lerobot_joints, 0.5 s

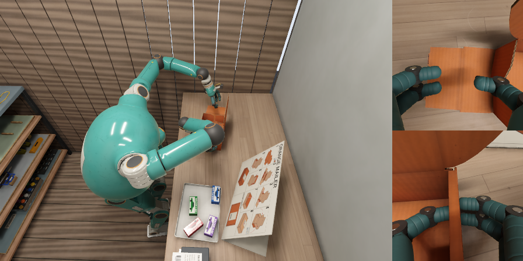R joints 122 14 -105 107 -118 99 58, 455 19 29, 68 -33 -65, -43 -90 2, 4, tips 0 -13 129, 12 8 130, -12 8 131. L joints 65 87 -41 110 -96 63 -70, 544 316 82, 40 -21 -89, -38 -92 4, 40, tips 0 29 129, 12 -28 130, -12 -28 131. Torso joints 420. Base. Camera 203 -694 1030, 12 65 -75, 98 -20 -1
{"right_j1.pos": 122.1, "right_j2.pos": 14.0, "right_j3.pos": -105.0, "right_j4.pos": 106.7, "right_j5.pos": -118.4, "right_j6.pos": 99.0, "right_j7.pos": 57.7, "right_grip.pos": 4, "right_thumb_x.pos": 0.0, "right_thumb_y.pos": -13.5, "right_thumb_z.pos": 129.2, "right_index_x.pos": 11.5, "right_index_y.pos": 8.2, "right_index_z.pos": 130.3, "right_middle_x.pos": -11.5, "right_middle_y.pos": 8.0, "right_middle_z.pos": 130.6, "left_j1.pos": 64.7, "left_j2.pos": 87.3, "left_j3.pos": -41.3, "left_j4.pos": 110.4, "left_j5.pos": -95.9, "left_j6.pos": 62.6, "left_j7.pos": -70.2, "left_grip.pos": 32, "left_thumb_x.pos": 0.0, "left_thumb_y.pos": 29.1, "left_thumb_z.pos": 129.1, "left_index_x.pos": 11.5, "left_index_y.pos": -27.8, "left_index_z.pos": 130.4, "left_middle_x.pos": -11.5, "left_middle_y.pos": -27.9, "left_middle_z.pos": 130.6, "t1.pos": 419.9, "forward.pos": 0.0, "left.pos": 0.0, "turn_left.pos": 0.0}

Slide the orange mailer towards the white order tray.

{"right_j1.pos": 122.1, "right_j2.pos": 13.8, "right_j3.pos": -105.2, "right_j4.pos": 106.7, "right_j5.pos": -118.7, "right_j6.pos": 99.1, "right_j7.pos": 57.9, "right_grip.pos": 5, "right_thumb_x.pos": 0.0, "right_thumb_y.pos": -15.6, "right_thumb_z.pos": 129.4, "right_index_x.pos": 11.5, "right_index_y.pos": 9.2, "right_index_z.pos": 130.4, "right_middle_x.pos": -11.5, "right_middle_y.pos": 9.1, "right_middle_z.pos": 130.7, "left_j1.pos": 67.4, "left_j2.pos": 83.8, "left_j3.pos": -43.0, "left_j4.pos": 102.8, "left_j5.pos": -91.4, "left_j6.pos": 69.6, "left_j7.pos": -76.4, "left_grip.pos": 32, "left_thumb_x.pos": 0.0, "left_thumb_y.pos": 29.1, "left_thumb_z.pos": 129.0, "left_index_x.pos": 11.5, "left_index_y.pos": -27.3, "left_index_z.pos": 130.3, "left_middle_x.pos": -11.5, "left_middle_y.pos": -28.4, "left_middle_z.pos": 130.5, "t1.pos": 419.8, "forward.pos": 0.0, "left.pos": 0.0, "turn_left.pos": 0.0}
